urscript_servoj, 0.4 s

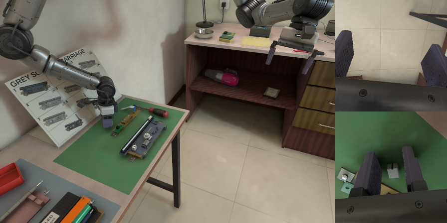R joints -9 45 -73 98 4 -62 0, 62 -279 18, -4 -17 -99, -97 24 0, 32. L joints 27 25 -25 95 50 -97 145, 524 195 323, 6 -33 -94, -91 -40 8, 94. Torso joints 658. Base. Camera 847 -447 621, -68 42 -60, 55 83 -4
servoj([-0.1485, 0.7920, -1.2783, 1.7094, 0.0742, -1.0820, -0.0085]) # right
rq_move(169) # right
servoj([0.4764, 0.4304, -0.4388, 1.6656, 0.8724, -1.6923, 2.5290]) # left
rq_move(0) # left
set_torso([0.658])
set_base([0.000, 0.000, 0.0000])

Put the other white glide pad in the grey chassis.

servoj([-0.1781, 0.8813, -1.2661, 1.6883, 0.0926, -0.6947, -0.0163]) # right
set_base([0.000, 0.000, 0.0002])
